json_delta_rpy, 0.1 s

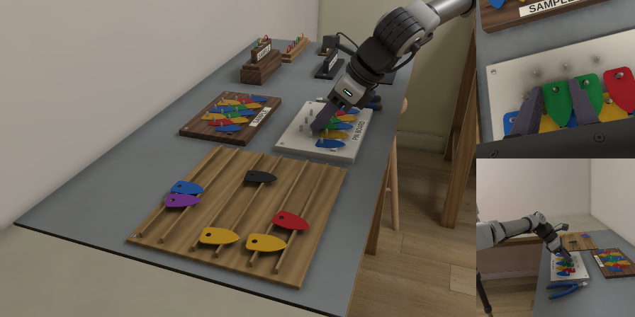R 682 -92 835, 56 -7 -83, -13 -99 0, 34. Camera 598 741 1230, 26 -83 -50, -96 -28 -4

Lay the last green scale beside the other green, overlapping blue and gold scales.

{"arm": {"position": {"x": 0.0, "y": -0.5, "z": -0.3}, "grip": 0.40}}
